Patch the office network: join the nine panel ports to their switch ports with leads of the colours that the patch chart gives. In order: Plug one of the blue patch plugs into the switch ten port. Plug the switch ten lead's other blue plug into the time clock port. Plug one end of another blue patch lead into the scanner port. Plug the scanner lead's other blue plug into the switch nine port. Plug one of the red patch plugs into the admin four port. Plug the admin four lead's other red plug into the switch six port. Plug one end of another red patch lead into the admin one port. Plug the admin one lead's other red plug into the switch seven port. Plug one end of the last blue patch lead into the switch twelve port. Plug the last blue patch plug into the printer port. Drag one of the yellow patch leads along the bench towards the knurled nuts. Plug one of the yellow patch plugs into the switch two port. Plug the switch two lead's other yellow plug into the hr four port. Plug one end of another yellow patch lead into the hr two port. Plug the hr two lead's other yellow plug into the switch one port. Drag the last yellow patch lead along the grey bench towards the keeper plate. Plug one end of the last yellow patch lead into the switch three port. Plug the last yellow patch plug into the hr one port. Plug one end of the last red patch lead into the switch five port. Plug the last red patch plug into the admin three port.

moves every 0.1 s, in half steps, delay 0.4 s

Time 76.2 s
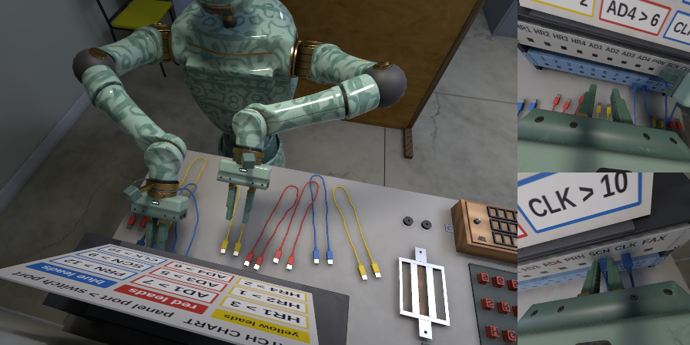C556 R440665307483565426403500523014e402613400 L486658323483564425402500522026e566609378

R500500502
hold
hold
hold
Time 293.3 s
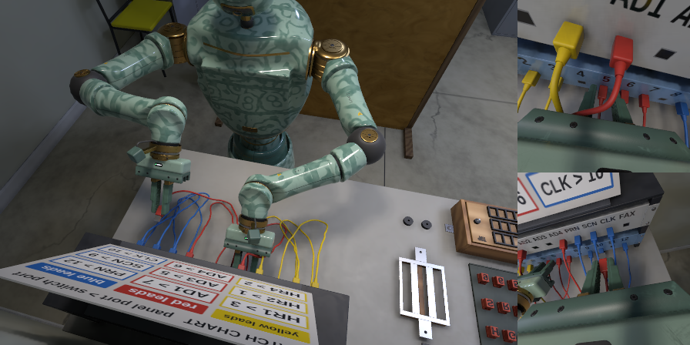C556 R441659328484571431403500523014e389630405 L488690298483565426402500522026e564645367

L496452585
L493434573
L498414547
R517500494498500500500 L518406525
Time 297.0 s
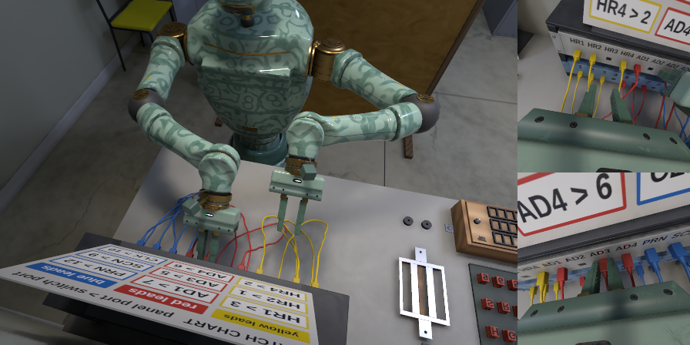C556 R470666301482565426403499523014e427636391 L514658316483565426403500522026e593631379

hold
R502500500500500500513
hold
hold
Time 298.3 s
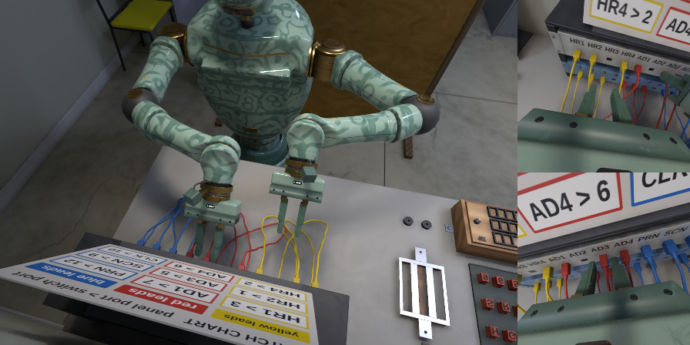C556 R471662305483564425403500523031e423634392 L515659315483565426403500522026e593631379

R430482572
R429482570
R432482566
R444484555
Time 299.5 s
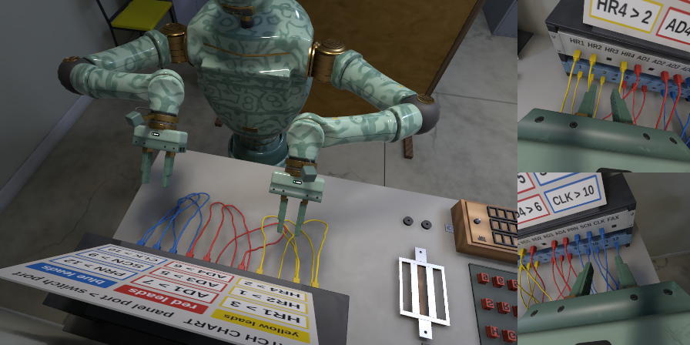C556 R439650341483564425403501522040e381625411 L515659315483565426403500522026e593631379

L525460550
L526456556
L523464548
L518474535
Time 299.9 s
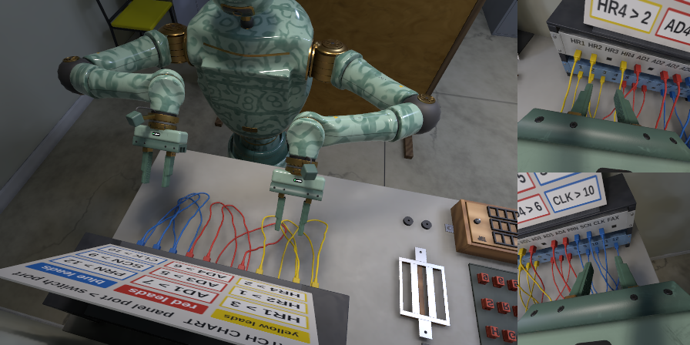C556 R439650341483564425403500522040e382625411 L515657317483564425403500522039e594631380

L510484518
hold
hold
hold
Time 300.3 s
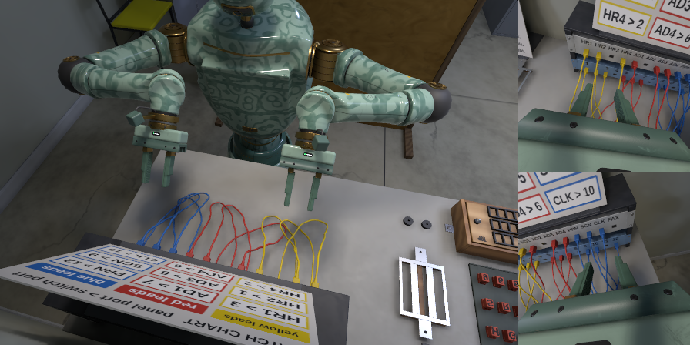C556 R439650342483564425403500522040e382625411 L521649328483564425403500522039e600626385

hold
hold
hold
hold
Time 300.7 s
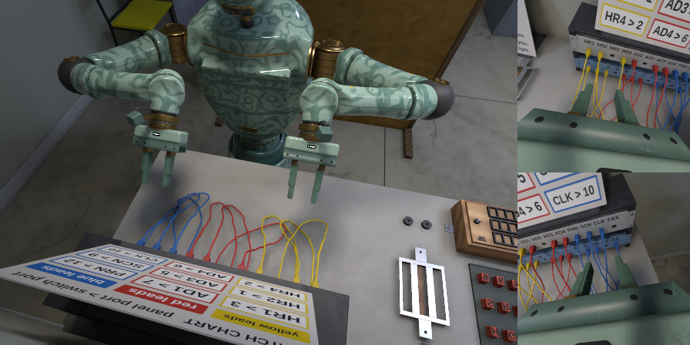C556 R439650341483564425403500522040e382625411 L522647330483564425403500522039e601626386

hold
hold
hold
hold
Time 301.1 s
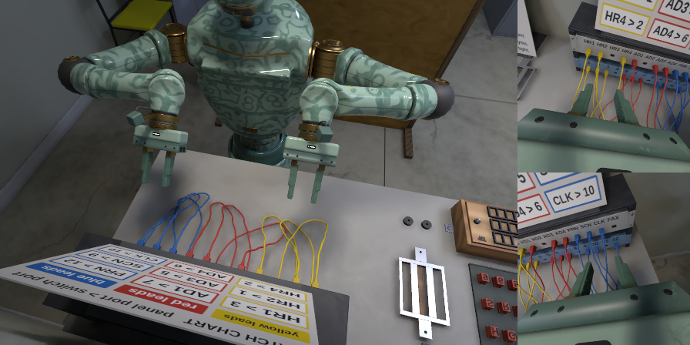C556 R439650341483564425403500522040e382625411 L522647330483564425403500522039e601625386

hold
hold
hold
hold
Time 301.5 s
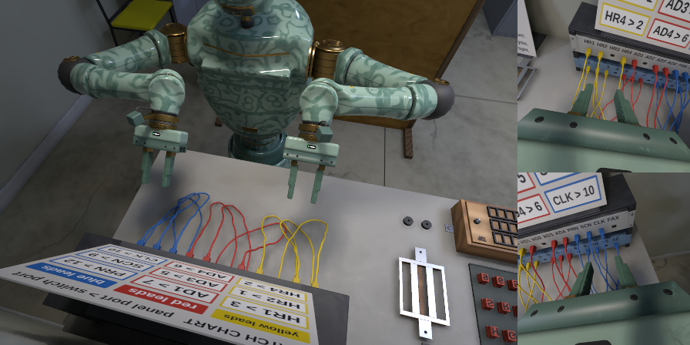C556 R439650341483564425403500522040e382625411 L522647330483564425403500522039e601625386

done
